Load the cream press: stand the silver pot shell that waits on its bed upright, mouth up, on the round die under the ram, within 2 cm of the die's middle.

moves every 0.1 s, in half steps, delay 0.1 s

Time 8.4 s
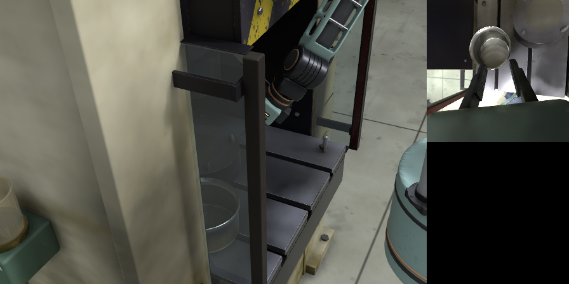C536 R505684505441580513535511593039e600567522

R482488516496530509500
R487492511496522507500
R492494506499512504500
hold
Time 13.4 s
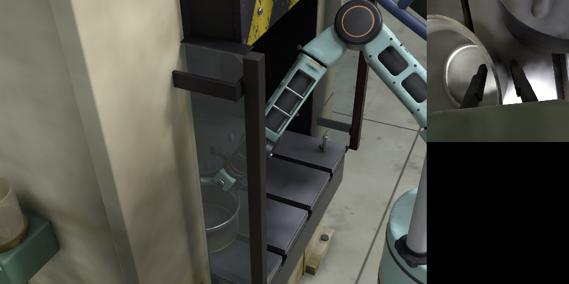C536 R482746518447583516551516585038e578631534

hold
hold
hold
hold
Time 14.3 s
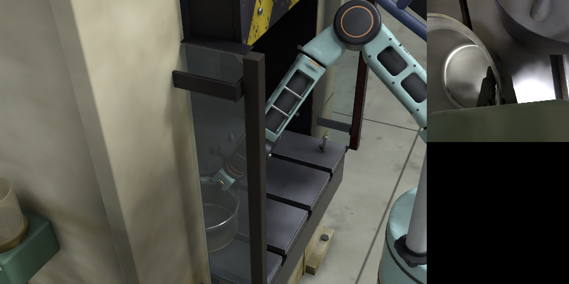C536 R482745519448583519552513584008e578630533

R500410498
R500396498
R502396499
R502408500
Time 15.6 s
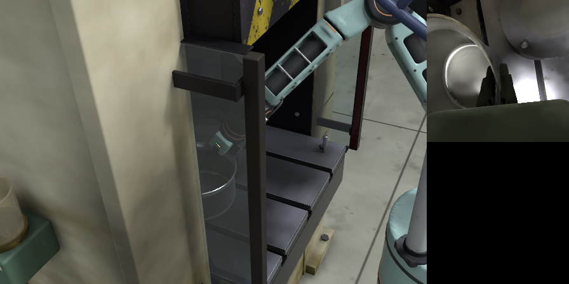C536 R481716519448583519552513585008e590614525

R500496498493500503500
R501496496
hold
R503494497495500503500
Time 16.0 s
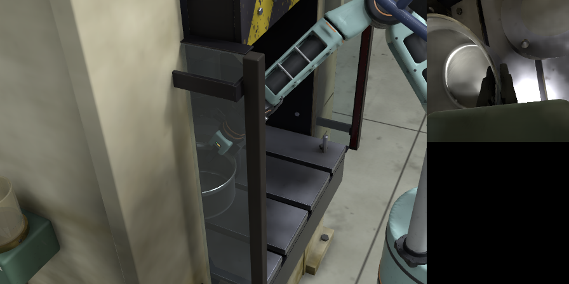C536 R481716519448583518552515584008e591615526

hold
R505494503
R509496513495502503500
R519496531495506503500
R532496555495512503500
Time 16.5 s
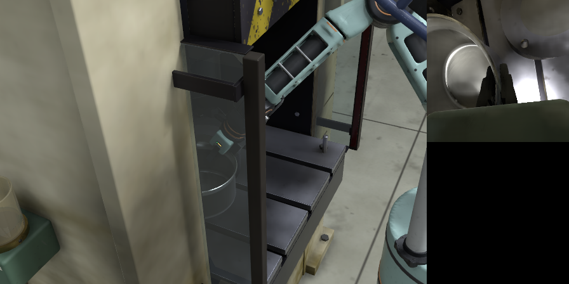C536 R482716520447583517552515584008e591614526

R545494580495518503500e540492514
R556496604495522505500e549492518
R560496619495526505500e551494520
R560496629495528505500e548498524
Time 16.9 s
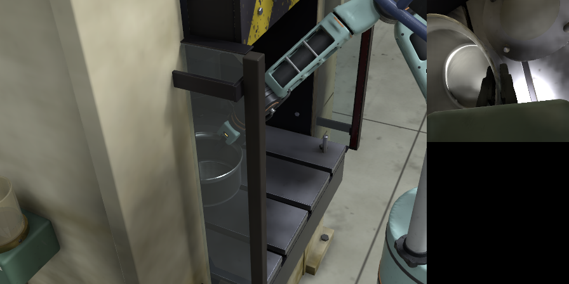C536 R488716532448583522559516579008e597613527

R551494631495528505500e539504526
R542494635495530505500e531514532
R522496631495530505500e516524537
R499496615495528505500e499534539
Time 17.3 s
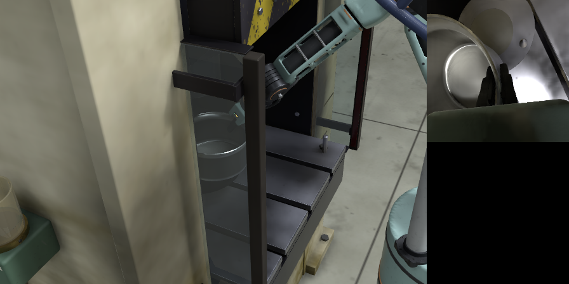C536 R498716555452582529571518568008e604613532

R475496595497522505500e481542539
R453494575497518505500e467546535
R447500557497514505500e458546531
R451510540497512503500e457544525
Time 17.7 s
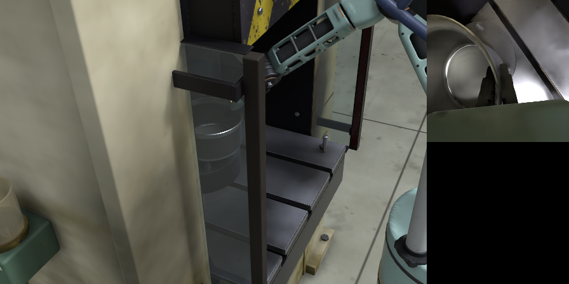C536 R495716574456582536581519556008e602619538

R468520523e465536518
R482528508498504501500e474528512
R492530498498500501500e481520510
R497528495498500500500e486518509
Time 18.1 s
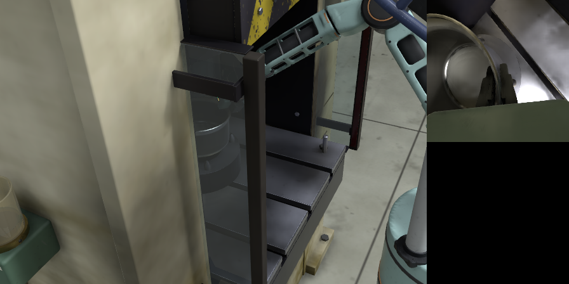C536 R489719580459583538584518551008e595626541

R499522496e490514508
R499520496498500501500e490514508
R499514496e494510507
R501504496497498503500e497506505
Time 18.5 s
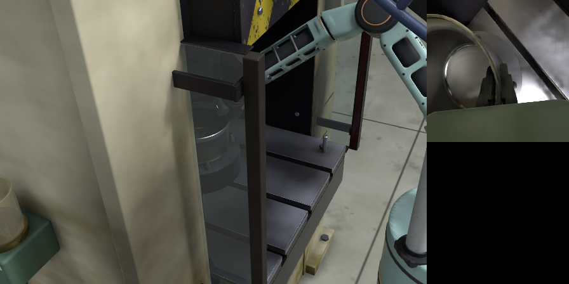C536 R488726580461584539585516551008e593628542

R500498498e501502504
Re501502504
hold
hold
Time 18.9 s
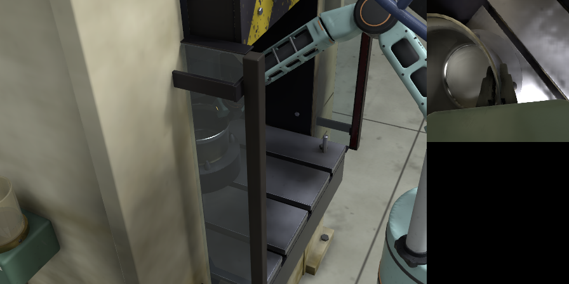C536 R488727580461584538584516552007e592629542

R500494498497500503500
hold
hold
hold
R500498500500500500536
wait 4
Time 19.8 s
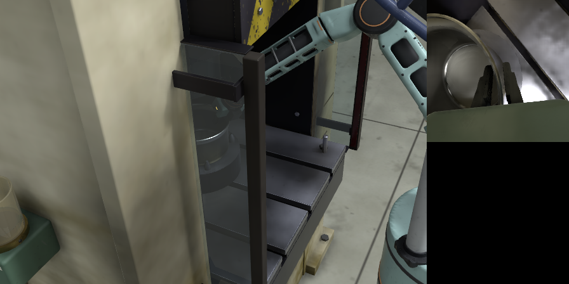C536 R488726580462584539584515552028e592629542

hold
R503496497501500502500
R504488493503500503500
R509472488507502506500
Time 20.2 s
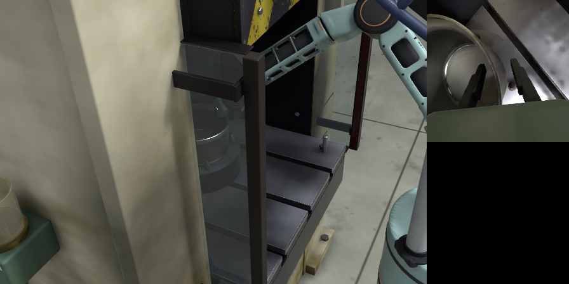C536 R488726580461584538584516552044e592628542

R517446481510502509500
R529424474516504512500
R541410467518504512500
R553416457516504510500
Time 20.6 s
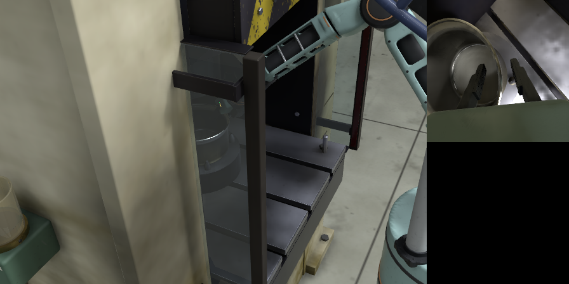C536 R491719577457579543584517552044e595621536

R572438449513502507500
R591464446
R603482438504500499500
R605490439505500497500
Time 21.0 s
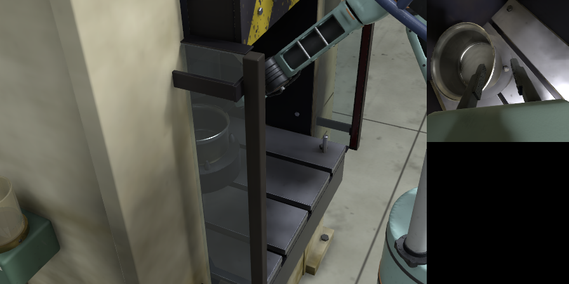C536 R502707569454573551584517552044e604606522

R600494442
R588494451
R567496462500500498500
R542498477
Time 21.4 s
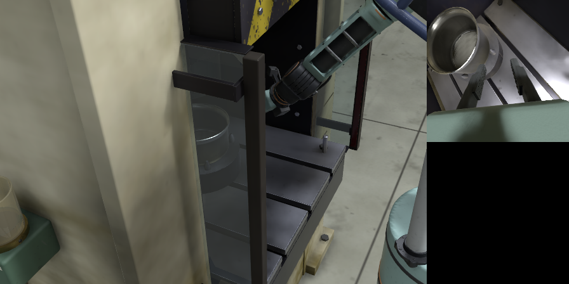C536 R520705559455572552584515552044e613597508

R521500489
hold
hold
hold
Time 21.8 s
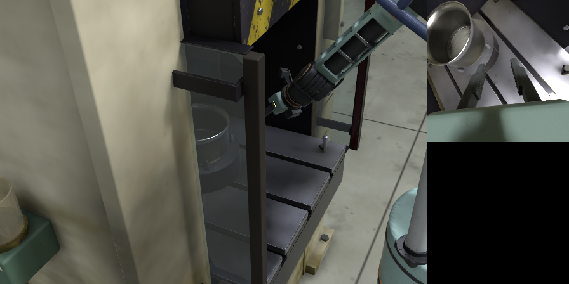C536 R525705556455572552584514552044e616595503

hold
hold
hold
R500498500
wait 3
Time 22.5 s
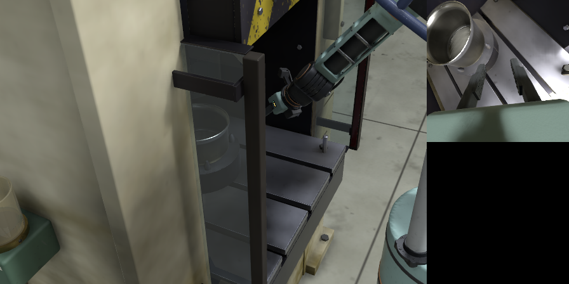C536 R525705556455573552584514552044e616595503

hold
hold
R500500500
hold
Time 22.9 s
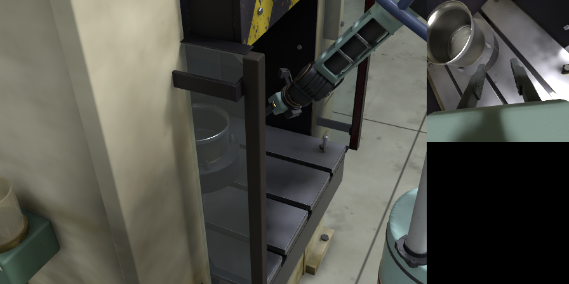C536 R525705556455573552584514552044e616595503

hold
hold
R502498500
hold
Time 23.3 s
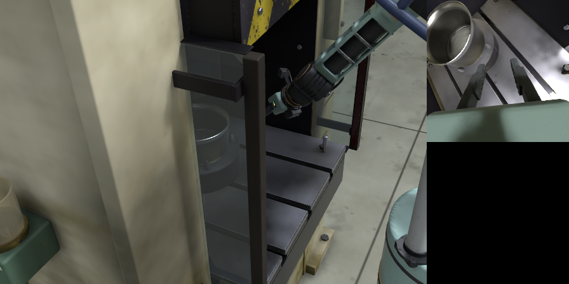C536 R525705556455573552584514552044e616595503

R500498498
hold
R499500498
hold
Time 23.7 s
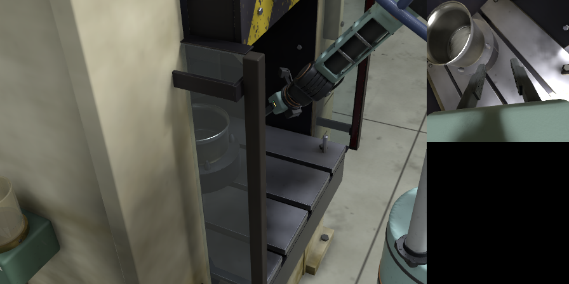C536 R525705556455573552584514552044e616595503

hold
hold
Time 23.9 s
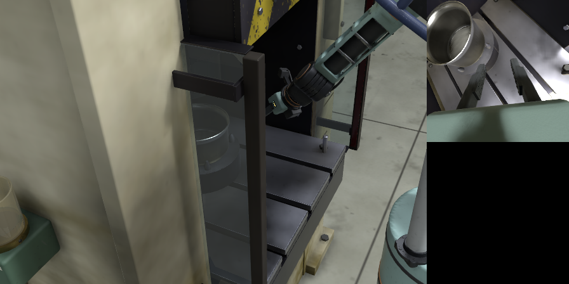C536 R525705556455573552584514552044e616595503

hold
hold
hold
hold
hold
hold
hold
hold
hold
hold
hold
hold
hold
hold
hold
hold
hold
hold
hold
hold
hold
hold
hold
hold
hold
hold
hold
hold
R500498500
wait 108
done
